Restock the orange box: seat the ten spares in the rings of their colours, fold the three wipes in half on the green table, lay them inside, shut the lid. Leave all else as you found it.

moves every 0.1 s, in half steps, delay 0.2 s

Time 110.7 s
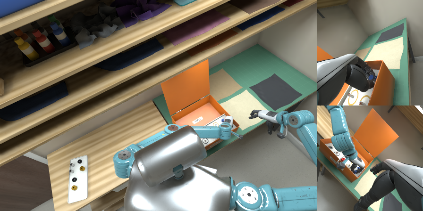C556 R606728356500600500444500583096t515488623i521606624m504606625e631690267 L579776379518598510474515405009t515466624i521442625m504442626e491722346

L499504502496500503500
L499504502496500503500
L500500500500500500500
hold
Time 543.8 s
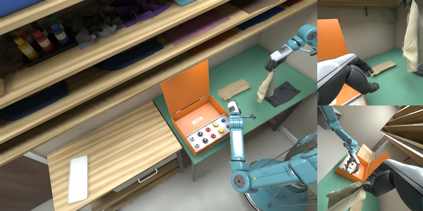C556 R630701425483598495405482475000t513535624i521546624m506547626e715699419 L591753397548580535533521408031t515476625i521430625m504430625e569729286

hold
hold
hold
hold
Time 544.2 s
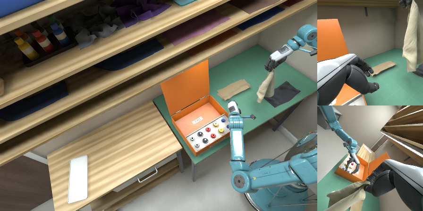C556 R630701425483598495405482475000t513535624i521546624m506547626e715699419 L591753397548580535533521408031t515476625i521430625m504430625e569729286

hold
hold
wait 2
R504500497501496498500 L500496504500504500500
R507500495501490498500 L499492511502512501500
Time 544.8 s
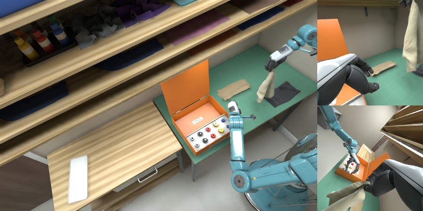C556 R630701425483598495405482475000t513535624i521546624m506547626e715699419 L591753397548580535533521408031t515476625i521430625m504430625e569729286

R511500492501484498500 L496490518501518503500
R512500488502480496500 L494488522500524504500
R513500486502478496500 L496486522502526505500
R513500486502478496500 L497488521503526504500
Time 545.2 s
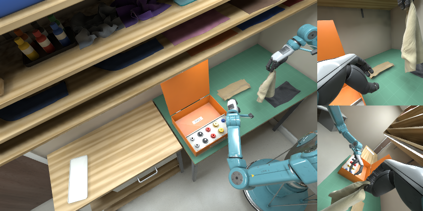C556 R632701423485599495407484465000t513536624i521546624m506547626e715699419 L590751400550581530521522405031t515476625i521430625m504430625e565725291

R513498486502478496500 L498490521501526503500
R513498486502476496500 L500488522500528504500
R512500488502476496500 L503490521502528505500
R512502488502478496500 L505492518502526505500
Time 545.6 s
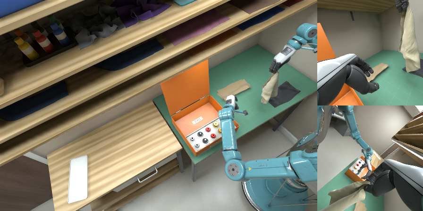C556 R634701421488599494413487452000t513536624i521546624m506548626e714698419 L590749404553582522504523403031t515476625i521430625m504430625e563723297

R511500487502478496500 L505496516503526504500
R511500487502478496500 L505498516505526504500
R510500489502478496500 L508498515508524506500
R510500489502478496500 L508500515510524507500
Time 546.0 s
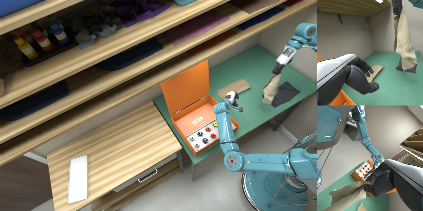C556 R637701418492599494423490437000t512536624i521546624m506548626e712696419 L591747408553584512482525405031t515476625i521430625m504430625e564721309

R509498487501478498500e498484504 L509500513509524509500
R508500488501478498500e505478507 L511500514510524507500
R509500491501478498500e507474508 L514498513510524507500
R509500491501478498500e505476507 L514500513510522507500
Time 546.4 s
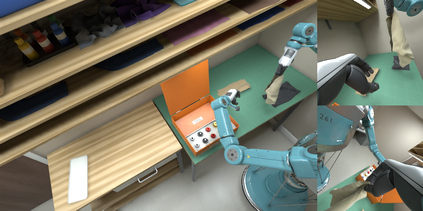C556 R639701416494600494434492425000t512536623i521545624m506548626e711693420 L593747410551586509464530412031t515476625i521430625m504430625e566720316

R509498491501480498500e502480505 L512500512508520506500
R506500492501482498500e498484504 L511500510508518506500
R503500495500486500500e501486503 L508498506506514505500
R502500496500492500500 L507500504503510504500
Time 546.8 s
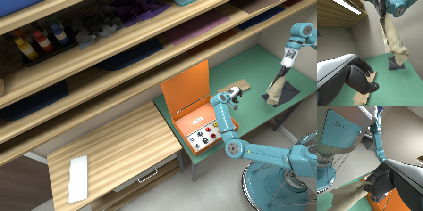C556 R641701414496600494445493417000t512536623i521545624m506548626e712689421 L595747413548587507451533419031t515476625i521430625m504430625e568719321

R504500497500496500500
hold
R500500500
hold
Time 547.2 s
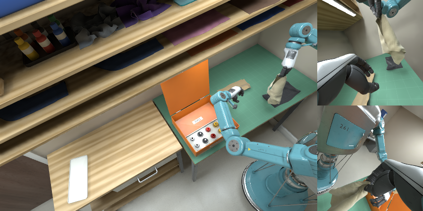C556 R641701413496600494450493414000t512536623i521545624m506548626e712688421 L596747413547588506446534423031t515476625i521430625m504430625e569718324

hold
hold
hold
hold
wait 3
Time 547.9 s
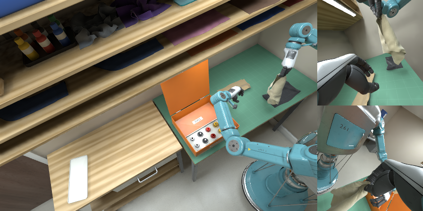C556 R641701413496600494449493414000t512536623i521545624m506548626e711688421 L596747413547588506446534423031t515476625i521430625m504430625e569718324

hold
hold
R491502500 L493500492502494501500
R479504498 L486500482501488503500
R466506497503500499500 L479500470500482504500
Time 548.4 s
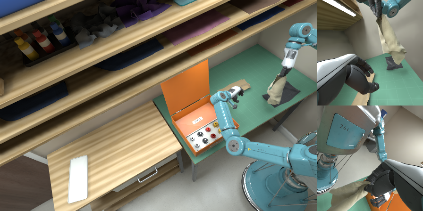C556 R641701413496600494449493414000t512536623i521545624m506548626e711688421 L596747413547588506446534423031t515476625i521430625m504430625e569718324

R458508495 L475500461502478505500
R455510496 L473500455501474507500
R453512495 L476500455501474507500
R454514493e470484492 L478500454501474507500e475492423
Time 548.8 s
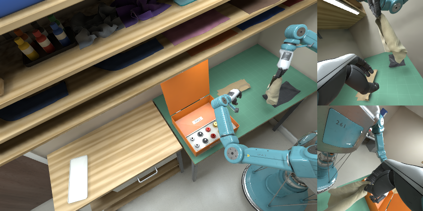C556 R635702413497600494449494414000t512536623i521545624m506548626e706687420 L592747408543590512455533417031t515476625i521430625m504430625e565720313

R456516494e474478494 L481500453502474505500
R456516494e471484490 L481498453502474505500
R456516494 L483498454502476505500
R457518492 L484496452504478506500
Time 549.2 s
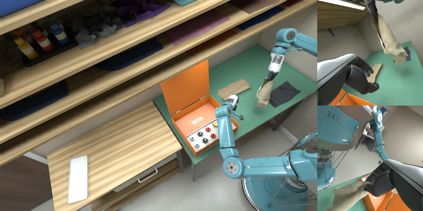C556 R624706411497600495449494414000t512536623i521545624m506548626e697683418 L587747397534592522472532409031t515476625i521430625m504430625e560718293

R459520493 L488494452505480509500
R464520491 L493492456505482507500
R470518494 L493492463505486504500
R478514496 L495494473503490504500
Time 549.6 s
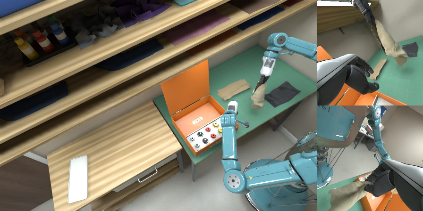C556 R616710410497600494449494414000t512536623i521545624m506548626e689683414 L583746388525592529485533407031t515476625i521430625m504430625e558714279

R484508497 L498496481501492503500
R492504498 L498496490
hold
L500500500
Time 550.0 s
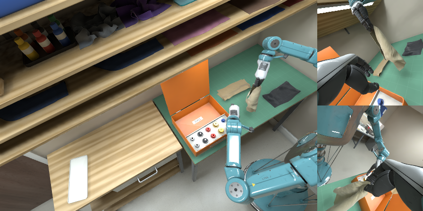C556 R611712409497600495449494414000t512536623i521545624m506548626e686683412 L582745383521592533491535407031t515476625i521430625m504430625e558712274

hold
hold
R505508503
R508518506
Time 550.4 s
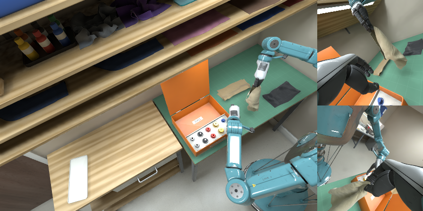C556 R611712409497600495449494414000t512536623i521545624m506548626e686683412 L582745382521592532491535407031t515476625i521430625m504430625e558712273

R514528512499500502500
R519534516
R524536519
R525534517498500499500
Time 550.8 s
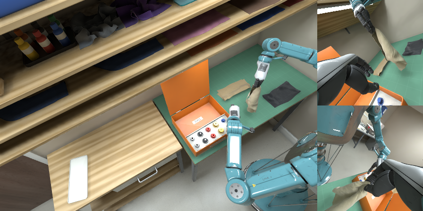C556 R613716410496600495449493414000t512536623i521545624m506548626e688685413 L582745382521592532491535407031t515476625i521430625m504430625e558712273

R530530517498502499500
R531526518
R535524519500502500500
R535524519500502500500
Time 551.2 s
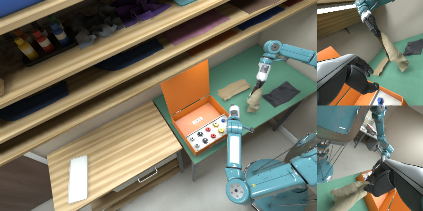C556 R619723414496600494449493414000t512536623i521545624m506548626e695691415 L582745382521592532491535407031t515476625i521430625m504430625e558712273

R535524519500502500500e537512511
R533524519500502500500
R533526519500504500500
R533528519501504498500
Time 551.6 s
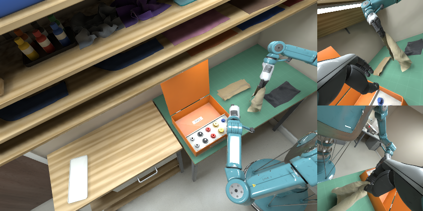C556 R626728418496600494447493415000t512536623i521545624m506548626e702694417 L582745382521592532491535407031t515476625i521430625m504430625e558712273

R531530518501504498500
R530530517500506500500
R530530517500506500500
R530532517501504498500
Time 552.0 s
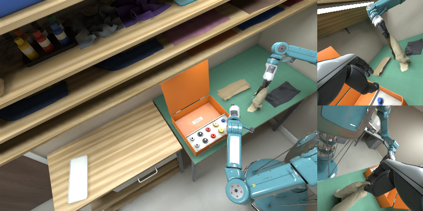C556 R632734422496600494445493417000t512536623i521545624m506548626e707697418 L582745382521592532491535407031t515476625i521430625m504430625e558712273

R528532516501504498500
R528532516500506500500
R528532516502506501500
R530532517
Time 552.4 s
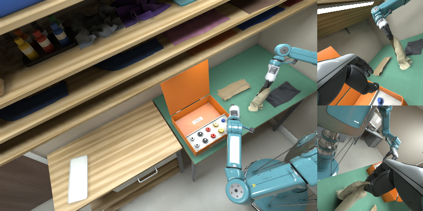C556 R638740425497600495442494419000t512536623i521545624m506548626e713700418 L582745382521592532491535407031t515476625i521430625m504430625e558712273

R530532517501504498500
R530532517501506498500
R530532517500506500500
R530530517500506500500
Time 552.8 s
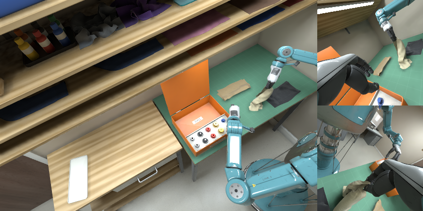C556 R645748429497600496439494421000t512536623i521545624m506548626e720704417 L582745382521592532491535407031t515476625i521430625m504430625e558712273

R530530517500506500500
R531528518501508498500
R531530518501508498500e525502499
R530530517503506499500
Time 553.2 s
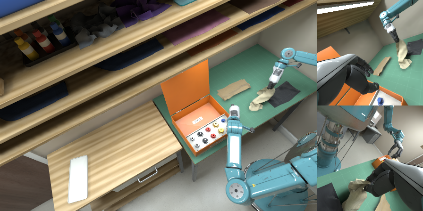C556 R652754433496600496435494424000t512536623i521545624m506548626e725706416 L582745382521592532491535407031t515476625i521430625m504430625e558712273

R531530518502506501500
R530530517500506500500
R528526516501506498500
R522520513501504498500
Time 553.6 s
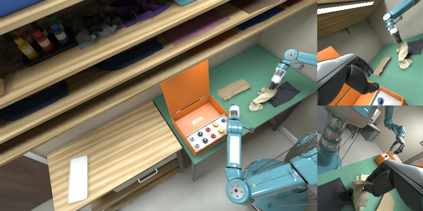C556 R658761436496600497431495427000t512536623i521546624m506548626e730708416 L582745382521592532491535407031t515476625i521430625m504430625e558712273

R517516511500504500500
R513512506
R507506504
hold
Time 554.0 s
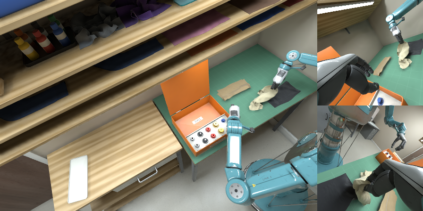C556 R662764439497600497429496429000t512536623i521546624m506548626e731708415 L582745382521592532491535407031t515476625i521430625m504430625e558712273

hold
hold
L513504509496496503500
L527508518496490505500
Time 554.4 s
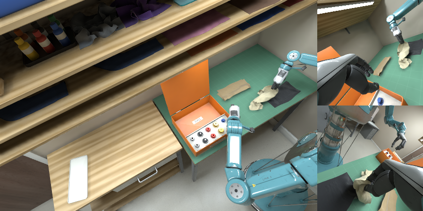C556 R663765439497600497429496430000t512536623i521546624m506548626e732709415 L582745382521592532491535407031t515476625i521430625m504430625e558712273

L544512528492484507500
L555516534489480508500
L559518538488476510500
L558520540488476510500
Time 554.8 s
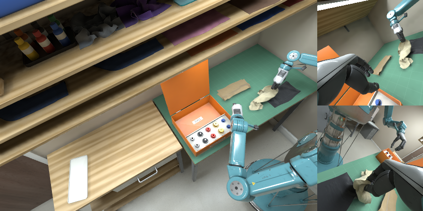C556 R663765439497600497429496430000t512536623i521546624m506548626e732709415 L589747386515594529498530405031t515476625i521430625m504430625e564723282

L557522539488476510500
L557524539488476510500
L557526539490476511500
L557528539488476510500
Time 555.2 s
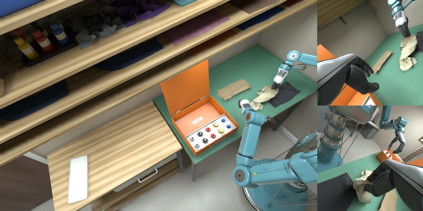C556 R663765439497600497429496430000t512536623i521546624m506548626e732709415 L600752394504597523513522403031t515476625i521430625m504430625e578735298

L554530540487476505500
L550532538485476499500
L544530533487480496500e545500558
L538526527488482497500e522490551
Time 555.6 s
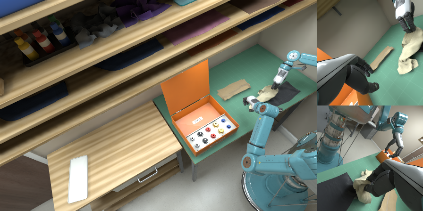C556 R663765439497600497429496430000t512536623i521546624m506548626e732709415 L612758402496599514529514405031t515476625i521430625m504430625e593740312

L525520521492486498500e517490537
L520514514495490497500e520496523
L510508507
hold
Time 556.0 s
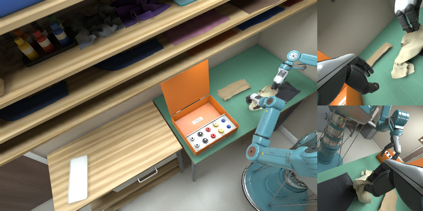C556 R663765439497600497429496430000t512536623i521546624m506548626e732708415 L618762407497600506540507408031t515476625i521430625m504430625e597739320

L500500500
hold
hold
L501502503499508502500t500497500
L500504504497516501500t500493499i500502500m500502500
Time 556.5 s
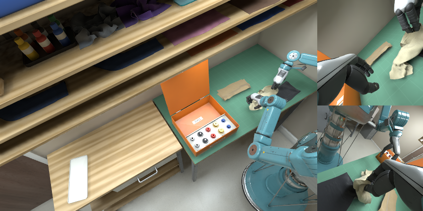C556 R663765439497600497429496430000t512536623i521546624m506548626e732709415 L620763408498600505542505409031t515476625i521430625m504430625e599739321

L500506509498524499500t500498500i500499500m500501500
L500508509498532499500t500501500i500501500m500501500
L502510510496536498500
L502510510496536498500
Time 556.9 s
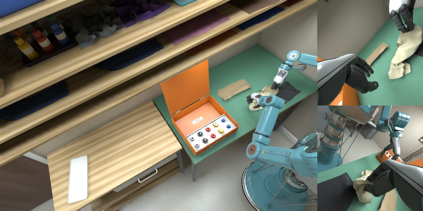C556 R663765439497600497429496430000t512536623i521546624m506548626e732709415 L620764409498600504532504405026t515472624i521431625m504431625e597738321

L504510511498536499500
L504512511498536499500
L504512511496536500500
L505512509496536500500
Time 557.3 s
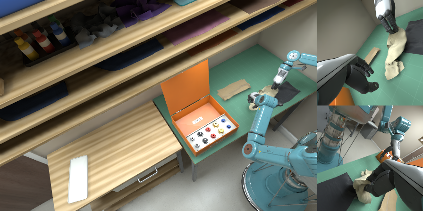C556 R663765439497600497429496430000t512536623i521546624m506548626e732709415 L621767411499600502503502400028t515474624i521431625m504431625e590735322

L505512509498536499500
L505512509501536498500
L505514507500536500500
L507514508500536500500
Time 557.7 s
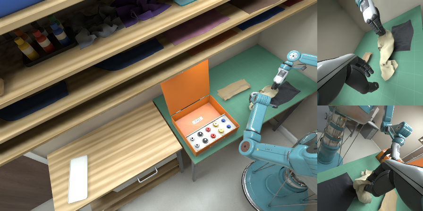C556 R663765439497600497429496430000t512536623i521546624m506548626e732709415 L621769413499600500480500402028t515474624i521431625m504431625e587732324

L507516508500536500500
L506516510500536500500
L509518509500536500500
L509518509500536500500
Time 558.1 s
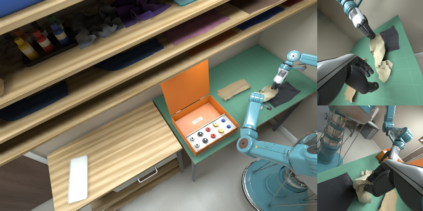C556 R663765439497600497429496430000t512536623i521546624m506548626e732709415 L623772415499600500455500411028t515474624i521431625m504431625e585729327

L508524506500536500500
L506526505500536500500
L505530503500530500500
L504532502500522500500
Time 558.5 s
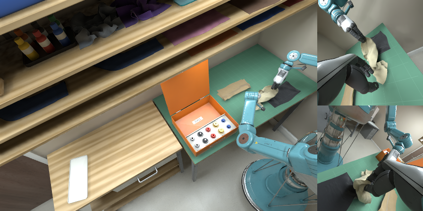C556 R663765439497600497429496430000t512536623i521546624m506548626e732709415 L625777416499600500431500428028t515474624i521431625m504431625e586725333

L502530501500514500500
L502522501500508500500
L500514500
hold
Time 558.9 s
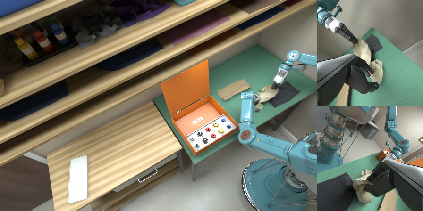C556 R663765439497600497429496430000t512536623i521546624m506548626e732709415 L625782417500600500421500438028t515474624i521431625m504431625e588725336

hold
hold
R500492500 L500492496500494500500
R498482499 L500484491500486500500
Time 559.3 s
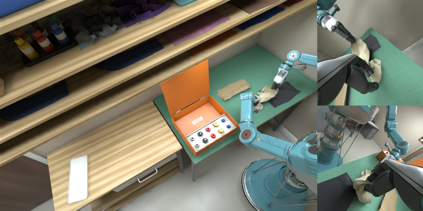C556 R663765439497600497429496430000t512536623i521546624m506548626e732709415 L625784417499600500421500439028t515474624i521431625m504431625e589725336

R496472500 L498474486500480500500
R493466501501500498500 L497470483500474500500
R491460500 L499466479498468499500
R487458500 L503468477498464499500
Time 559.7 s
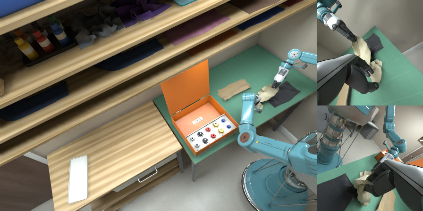C556 R662760439497600497429496430000t512536623i521546624m506548626e732707416 L625779414499600500430500429028t515474624i521431625m504431625e585727331

R484462501500502500500 L504470478500464500500
R482466500 L508478479501464498500e495514473
R478468500500504500500 L512482479501464498500
R472470502500506500500 L516486477500466500500
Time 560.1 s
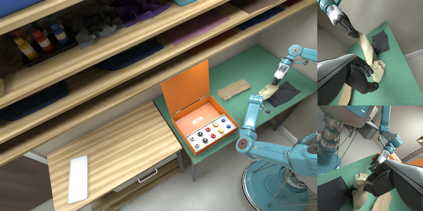C556 R659752439498600498428497430000t512536623i521546624m506548626e731704417 L626773410500600500450500413028t515474624i521431625m504431625e583730324

R467472504500508500500 L519486476500468500500
R462472504500508500500 L520488477500468500500
R458476504500506500500 L521490479500466500500
R455478505500506500500 L520490481498466499500
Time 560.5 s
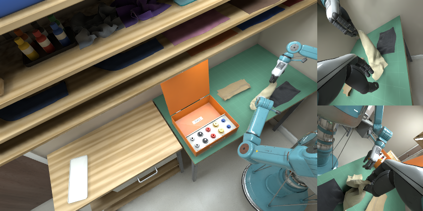C556 R653746440498600498425497434000t513536624i521546624m506548626e726702418 L630770405500600500473500404028t515474624i521431625m504431625e587734320

R454482502500508500500 L520492483498466499500
R454484502502508501500 L520494487500468500500
R455490500502506501500 L517496493500468500500
R456494499502506501500 L513498500499470502500
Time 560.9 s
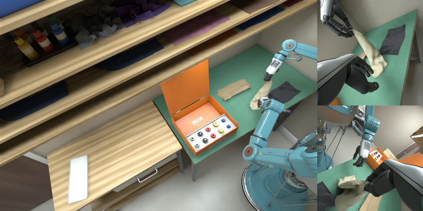C556 R643742440498600498422497438000t513536624i521546624m506548626e718699419 L634769401501600500497500400028t515474624i521431625m504431625e594739318

R457496497500508500500 L513500504499472502500
R458498495500508500500 L516502508500474500500
R458498495500508500500e470490497 L517504511500476500500
R456498494500510500500e470488497 L519504511500476500500
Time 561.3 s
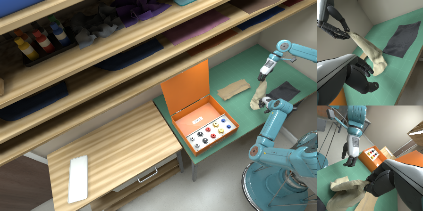C556 R634741440497600498419497442000t513536624i521546624m506548626e711698418 L637768402500600500518500402028t515474624i521431625m504431625e602741319

R457498492500510500500 L521504512500476500500
R456500490502508501500 L522506515500476500500
R460500491502508501500 L521508517500478500500e523492527
R463500493500508500500 L519508516500482500500e509486531
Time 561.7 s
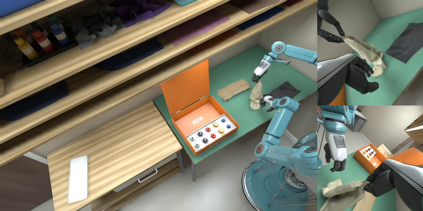C556 R626741439498600498416497447000t513536624i521546624m506548626e706696417 L640769404501600500533500406028t515474624i521431625m504431625e608741321

R470500492 L514506513501486503500e505486527
R478500494500504500500 L512504508500490500500e506490521
R490500497 L507502504500494500500
hold
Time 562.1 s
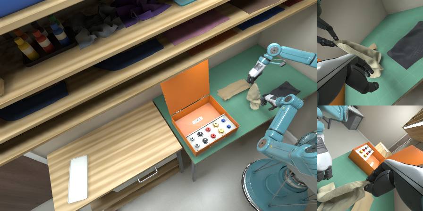C556 R618741437498600498413497451000t513536624i521546624m506548626e699695416 L644771407500600500545500411028t515474624i521431625m504431625e612738328

hold
hold
hold
hold
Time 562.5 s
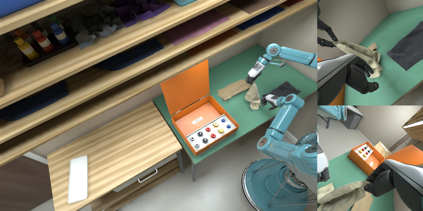C556 R618741437497600499413497451000t513536624i521546624m506548626e699695415 L645771407500600500546500411028t515474624i521431625m504431625e612738328

hold
hold
L493500501500508500500t500499500i500499500
R502500501 L487500500500516500500t500495499i500502500m500502500
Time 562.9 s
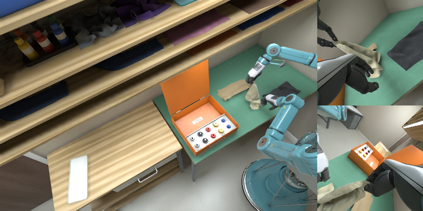C556 R618741437497600499413497451000t513536624i521546624m506548626e699695415 L645771407500600500546500411028t515474624i521431625m504431625e612738328

R503500504 L479502498500526500500t500499500i500501500m500501500
R503500504 L474502498500532500500t500498500
R505500504 L470504501500536500500t500502500
R505502504 L472506502500538500500
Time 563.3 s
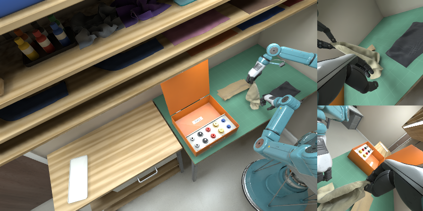C556 R618741437497600498413497451000t513536624i521546624m506548626e699695416 L641771407500600500531500405024t515472624i521432625m504433625e605738326

R505502504 L476508504500538500500
R505502504 L478506505501538498500
R505500504 L480508508499538497500
R505500504 L482510509498536499500
